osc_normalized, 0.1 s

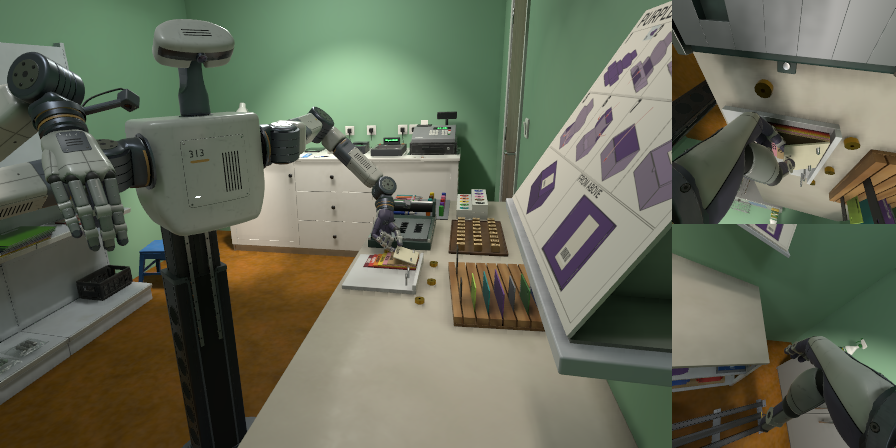R 457 -326 383, 0 0 -100, 100 0 0, 96, tips 15 -12 123, 21 106 124, 4 106 125, -13 107 122, -28 104 102. L 206 543 58, 89 -34 -29, 39 28 88, 3, tips 15 -34 124, 16 -60 125, 7 -44 65, -10 -42 57, -22 -41 52. Base. Camera 1125 -457 559, -74 60 -29, 64 76 -5

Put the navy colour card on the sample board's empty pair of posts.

[0.000, 0.000, 0.000, 0.000, 0.000, 0.000, -1.00, 0.000, 0.000, 0.000, 0.000, 0.000, 0.000, 0.000, 0.000, 0.000, 0.000, 0.000, 0.000, 0.000, 0.000, 0.000, -0.028, -0.009, 0.003, 0.000, 0.000, 0.000, 0.91, 0.000, 0.000, 0.000, 0.003, 0.006, 0.000, 0.000, -0.001, -0.009, 0.002, 0.009, -0.004, 0.007, 0.006, 0.027, 0.000, 0.000, 0.000]
